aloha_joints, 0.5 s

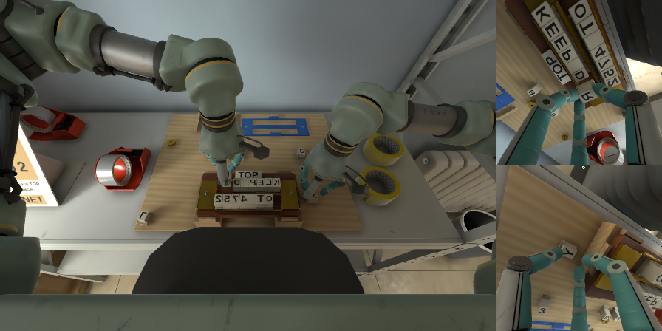R joints 82 48 -86 130 -119 102 142, 353 -162 962, -12 15 -98, 5 99 14, 27, tips 0 -37 147, 11 7 147, -11 7 146. L joints 106 22 -100 123 -108 94 -110, 372 51 1029, 0 0 -100, -100 0 0, 19, tips 0 33 146, 8 -5 147, -9 -5 147. Torso joints 399. Base. Head 0 54. Camera 99 -1 1424, 58 0 -81, 0 -100 0
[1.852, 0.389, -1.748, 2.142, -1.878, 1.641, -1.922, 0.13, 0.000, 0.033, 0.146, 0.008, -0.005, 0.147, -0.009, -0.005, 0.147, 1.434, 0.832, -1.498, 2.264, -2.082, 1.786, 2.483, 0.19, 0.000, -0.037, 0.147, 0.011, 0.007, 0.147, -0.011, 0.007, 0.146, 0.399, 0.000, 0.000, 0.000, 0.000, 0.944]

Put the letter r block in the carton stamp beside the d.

[1.806, 0.370, -1.795, 2.155, -1.954, 1.607, -1.887, 0.03, 0.000, 0.024, 0.144, 0.004, 0.002, 0.144, -0.006, 0.001, 0.145, 1.369, 0.830, -1.529, 2.248, -2.144, 1.741, 2.486, 0.19, 0.000, -0.037, 0.147, 0.011, 0.007, 0.146, -0.011, 0.007, 0.147, 0.399, 0.000, 0.000, 0.000, 0.001, 0.943]
